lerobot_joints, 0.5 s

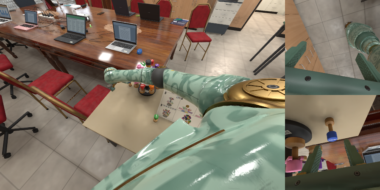R joints 64 17 -78 53 53 -100 135, 627 -282 883, 35 -58 -74, 86 51 0, 50. L joints 121 2 56 113 1 135 1, 170 502 1313, 0 0 -100, 0 -100 0, 110. Torso joints 393. Base. Head -37 53. Camera 108 -44 1422, 49 -36 -79, -60 -80 0
{"right_j1.pos": 64.3, "right_j2.pos": 16.5, "right_j3.pos": -77.7, "right_j4.pos": 52.7, "right_j5.pos": 52.6, "right_j6.pos": -99.5, "right_j7.pos": 135.2, "right_grip.pos": 46, "left_j1.pos": 120.6, "left_j2.pos": 1.9, "left_j3.pos": 56.0, "left_j4.pos": 113.1, "left_j5.pos": 1.3, "left_j6.pos": 134.9, "left_j7.pos": 1.0, "left_grip.pos": 100, "t1.pos": 392.6, "forward.pos": 0.0, "left.pos": 0.0, "turn_left.pos": 0.0, "pan.pos": -36.6, "tilt.pos": 52.6}

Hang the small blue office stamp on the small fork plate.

{"right_j1.pos": 64.5, "right_j2.pos": 11.8, "right_j3.pos": -79.6, "right_j4.pos": 36.5, "right_j5.pos": 48.3, "right_j6.pos": -85.2, "right_j7.pos": 126.7, "right_grip.pos": 46, "left_j1.pos": 120.6, "left_j2.pos": 1.9, "left_j3.pos": 56.0, "left_j4.pos": 113.1, "left_j5.pos": 1.4, "left_j6.pos": 134.8, "left_j7.pos": 1.0, "left_grip.pos": 100, "t1.pos": 392.5, "forward.pos": 0.0, "left.pos": 0.0, "turn_left.pos": 0.0, "pan.pos": -36.5, "tilt.pos": 52.6}
